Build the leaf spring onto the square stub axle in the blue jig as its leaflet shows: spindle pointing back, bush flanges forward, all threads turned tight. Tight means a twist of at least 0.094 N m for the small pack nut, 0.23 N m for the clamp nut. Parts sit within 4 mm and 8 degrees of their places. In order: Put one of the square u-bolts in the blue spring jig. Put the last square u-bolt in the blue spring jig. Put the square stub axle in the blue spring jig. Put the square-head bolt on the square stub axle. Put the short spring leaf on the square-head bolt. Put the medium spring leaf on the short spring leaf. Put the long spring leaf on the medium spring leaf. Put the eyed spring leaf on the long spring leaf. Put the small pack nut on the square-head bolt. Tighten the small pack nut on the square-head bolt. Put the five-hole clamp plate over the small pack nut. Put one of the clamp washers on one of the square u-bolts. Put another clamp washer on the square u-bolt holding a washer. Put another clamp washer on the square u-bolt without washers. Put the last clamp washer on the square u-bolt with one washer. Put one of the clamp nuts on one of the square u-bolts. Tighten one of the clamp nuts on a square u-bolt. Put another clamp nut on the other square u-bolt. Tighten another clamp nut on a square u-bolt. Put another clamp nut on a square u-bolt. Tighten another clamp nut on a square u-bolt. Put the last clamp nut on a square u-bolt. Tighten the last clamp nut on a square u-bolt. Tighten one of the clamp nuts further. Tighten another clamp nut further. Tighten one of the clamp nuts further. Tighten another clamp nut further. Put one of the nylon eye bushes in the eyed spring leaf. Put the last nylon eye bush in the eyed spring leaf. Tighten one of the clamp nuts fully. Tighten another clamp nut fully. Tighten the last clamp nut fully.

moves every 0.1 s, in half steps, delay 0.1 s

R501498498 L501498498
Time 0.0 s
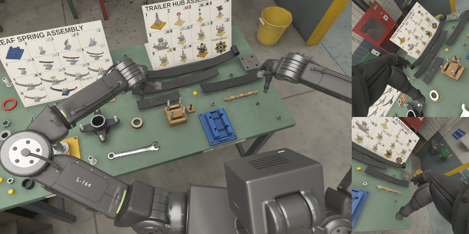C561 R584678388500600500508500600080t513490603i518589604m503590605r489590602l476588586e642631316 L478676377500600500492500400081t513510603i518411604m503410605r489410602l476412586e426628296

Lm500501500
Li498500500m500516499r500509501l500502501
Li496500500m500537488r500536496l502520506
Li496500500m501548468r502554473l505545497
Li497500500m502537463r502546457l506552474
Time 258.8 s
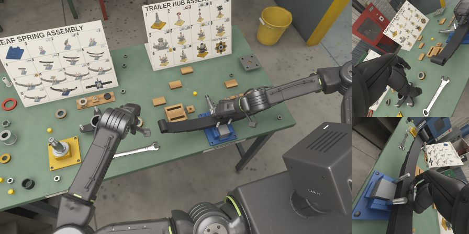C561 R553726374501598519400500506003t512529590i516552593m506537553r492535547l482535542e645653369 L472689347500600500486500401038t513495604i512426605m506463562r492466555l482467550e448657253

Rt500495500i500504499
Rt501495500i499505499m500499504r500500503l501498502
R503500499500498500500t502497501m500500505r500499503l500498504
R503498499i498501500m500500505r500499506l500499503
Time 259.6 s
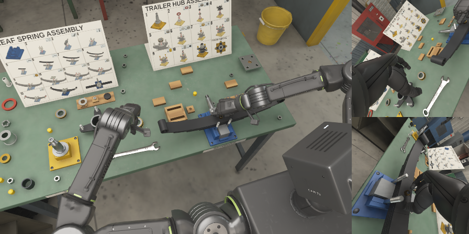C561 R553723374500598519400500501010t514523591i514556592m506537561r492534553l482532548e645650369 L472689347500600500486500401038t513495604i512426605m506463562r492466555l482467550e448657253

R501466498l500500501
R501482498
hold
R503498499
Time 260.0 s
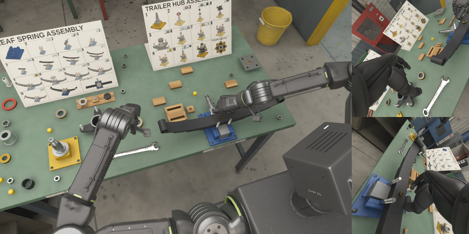C561 R553717374500598519400500501010t514523591i514556592m506537562r492534555l482532550e646646368 L472689347500600500486500401038t513495604i512426605m506463562r492466555l482467550e448657253

hold
R503496497e498492499
R503482499e497484497
R503464499e504472493
R503442499
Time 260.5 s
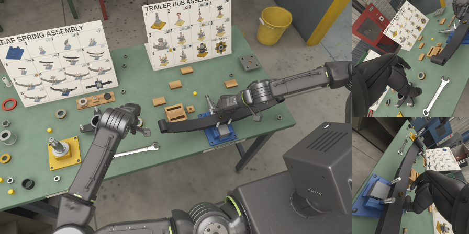C561 R553716374500598519400500501010t514523591i514556592m506537562r492534555l482532550e646645367 L472689347500600500486500401038t513495604i512426605m506463562r492466555l482467550e448656253

R503426499
R501424498
R501434498
R503458499
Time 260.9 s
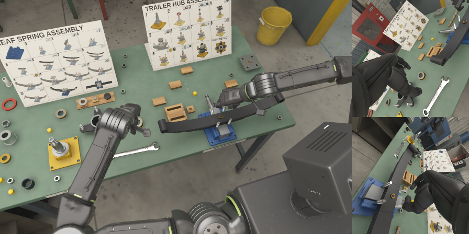C561 R553705374500598519400500501010t514523591i514556592m506537562r492534555l482532550e647639365 L472689347500600500486500401038t513495604i512426605m506463562r492466555l482467550e448657253

hold
R503494499
hold
hold
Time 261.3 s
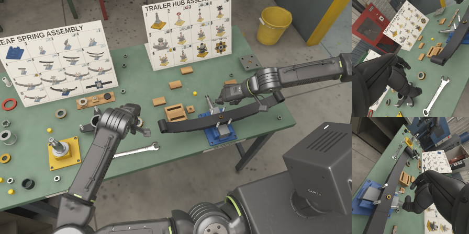C561 R553700374500598519400500501010t514523591i514556592m506537562r492534555l482532550e648636364 L472689347500600500486500401038t513495604i512426605m506463562r492466555l482467550e448657253

Rt500499501i500501502
Rt501494507i499508508
Rt500482513i498520513
Rt500474512i499527510
Rt500472506i500524504
Rt498482500i500514499
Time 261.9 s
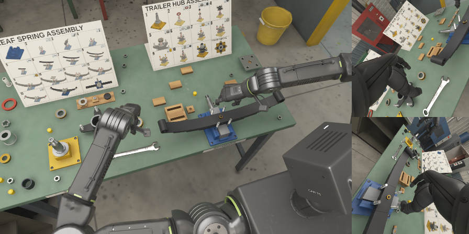C561 R553700374500598519400500501035t515508603i512575605m506537562r492534555l482532550e648636364 L472689347500600500486500401038t513495604i512426605m506463562r492466555l482467550e448657253

hold
hold
hold
Rt500499500 B501497500
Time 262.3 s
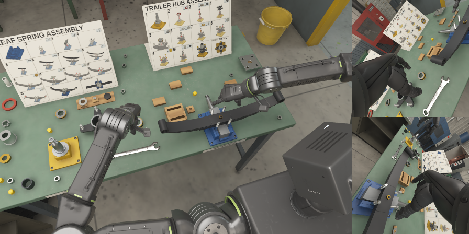C561 R553700374500598519400500501060t513490603i512589604m506537562r492534555l482532550e648636364 L472689347500600500486500401038t513495604i512426605m506463562r492466555l482467550e448657253

B503489500
B505477500
B508466500
B510456500
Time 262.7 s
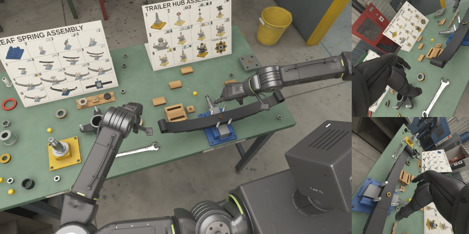C561 R556700376501598519400501501061t513489603i512589604m506537562r492534555l482532550e653637367 L475690349501600500486500401038t513495604i512426605m506463562r492466555l482467550e452656256

B512447500
B514441499
B515438499
B514437500
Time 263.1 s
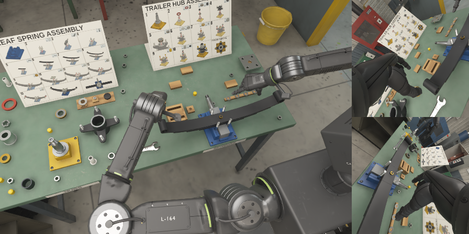C561 R577700388500598519400500501061t513489603i512589604m506537562r492534555l482532550e672637378 L496689361500600500486500401038t513495604i512426605m506463562r492466555l482467550e472656268

B514439500
B513443500
B512450500
B510458500
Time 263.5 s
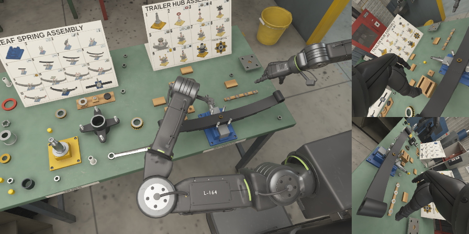C561 R601700402500598519400500501061t513489603i512589604m506537562r492534555l482532550e695636392 L520689375500600500486500401038t513495604i512426605m506463562r492466555l482467550e495657281

B507468499
B504480500
B502492500
hold
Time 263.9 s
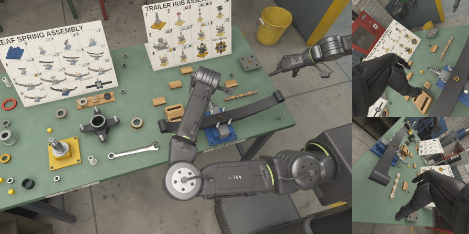C561 R614700410500598519400500501061t513489603i512589604m506537562r492534555l482532550e708636399 L533689383500600500486500401038t513495604i512426605m506463562r492466555l482467550e508657289

hold
hold
hold
hold
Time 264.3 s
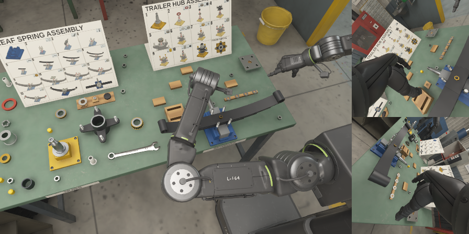C561 R613700409501598519400500501061t513489603i512589604m506537562r492534555l482532550e708636399 L532689383500600500486500401038t513495604i512426605m506463562r492466555l482467550e508657289

hold
hold
hold
R503510518495510503500t500505501i500495501 L514510517501498498500
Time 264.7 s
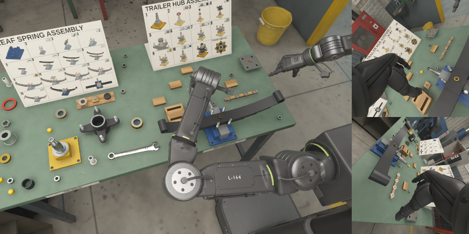C561 R613700410500598519400500501061t513489603i512589604m506537562r492534555l482532550e708636399 L532689383500600500486500401038t513495604i512426605m506463562r492466555l482467550e508657289

R503520537491522508500t500511501i500489501 L530522539500494494500
R504532554486532510500t500511501i500489501 L549536566501490490500
R504536562484536512500t500506500 L560548582502486486500
R503538564483538514500t500505500i500495500 L568554591503484484500
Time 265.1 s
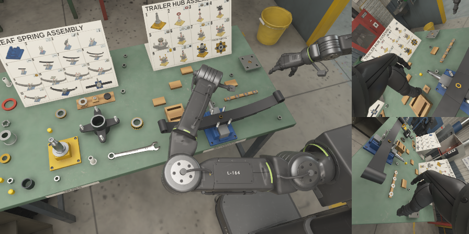C561 R613703415499599514401497512047t513498604i512579605m506537562r492534555l482532550e709639400 L536693389503600500489500401038t513495604i512426605m506463562r492466555l482467550e508655295

R503538564485538514500t500505501i500494501 L572558596503484484500
R504536562485538514500t500517500i501483500m500500498r500500498l501501499e495530509 L574558597503484484500e520492617
R505536563486538512500t500503500i500496500m499500500r499500500l501500500 L574560599503484484500e527498620
R503536564483538514500t500511499i501489499m500500498r500500499l500500499 L574560599504482482500
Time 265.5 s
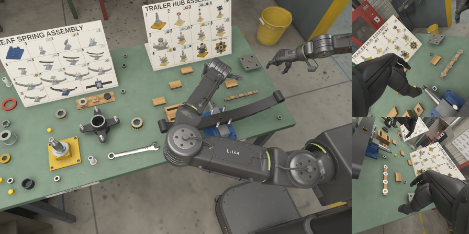C561 R613710426493600505407492535035t513506605i513571606m506537562r492534555l482533550e709646402 L548703405513599501499501400038t513495604i512426605m506463562r492466555l482467550e509653314

R503538564483540514500t500493500i500509500m500500501r500500501l500500501 L573558601505482483500
R503538564483540514500 L574558599505482483500
R504536562486540512500 L574560599505482483500
R504536562486538512500 L574560599503482484500e564542604
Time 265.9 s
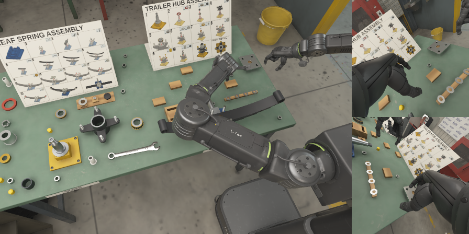C561 R614717437486599496418490557033t513508605i513571606m505537562r492534555l482533550e707651403 L561713423523597503509501400038t513495604i512426605m506463562r492466555l482467550e516655334

R503536564486538512500e486522504 L574560599503482484500e573544601
R503538564486538512500e474534509 L574558599504482482500e581548595
R501538563486540512500e472538508 L572560598505484483500e588554586
R502538561483540514500 L565558592505484485500
